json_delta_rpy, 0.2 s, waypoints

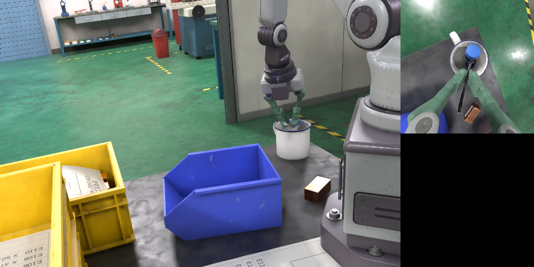R 231 -257 885, -7 -29 -95, -99 -10 10, 5. Camera 24 579 1208, 44 -82 -37, -90 -43 -11

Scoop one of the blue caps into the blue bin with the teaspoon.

{"arm": {"position": {"x": 0.0, "y": 4.7, "z": 0.4}, "rotation": {"roll": -6.9, "pitch": -0.8, "yaw": -0.1}, "grip": 0.00}}
